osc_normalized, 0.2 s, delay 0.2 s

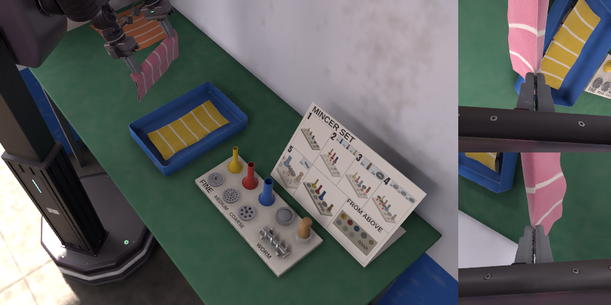R 453 -282 202, -9 -42 -90, 19 88 -43, 2. L 241 -238 199, -9 -41 -91, -19 -89 42, 2. Base. Camera -771 -893 1267, 57 18 -80, 29 -96 -1

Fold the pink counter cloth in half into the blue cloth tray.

[-0.003, -0.018, -0.004, 0.004, -0.001, 0.000, 0.99, -0.002, -0.018, -0.004, 0.004, -0.001, 0.000, 1.00, -0.059, -0.158, -0.154]
